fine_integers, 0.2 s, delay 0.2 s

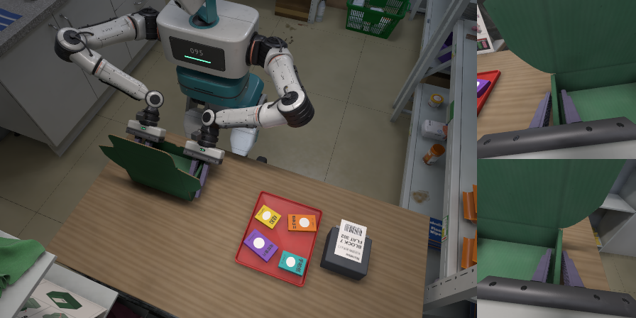R 513 -101 23, 79 0 -62, 0 -100 0, 26. L 525 130 25, 79 0 -61, 0 -100 -1, 26. Base. Camera 933 464 1004, -50 -20 -84, -36 93 -1
51338,-10059,2317,-28234,27,-13713,2619,52526,12998,2527,-28134,39,-13864,2620,0,0,0

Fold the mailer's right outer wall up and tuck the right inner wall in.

50698,-10385,6761,-28986,188,-12212,2619,51121,13019,6610,-28808,62,-12325,2620,-1,-1,-1
